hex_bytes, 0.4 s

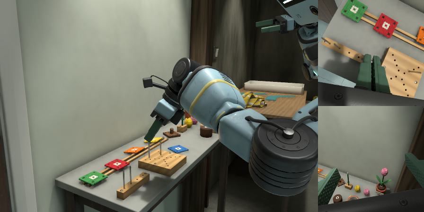R 465 -118 1197, -97 17 19, 13 -30 94, 110. L -23 232 677, -50 85 15, 29 0 96, 3. Camera 362, 0 21 98, 100 -1 0

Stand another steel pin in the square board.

8008008018008008000006CEBCF7C6807821804FFF
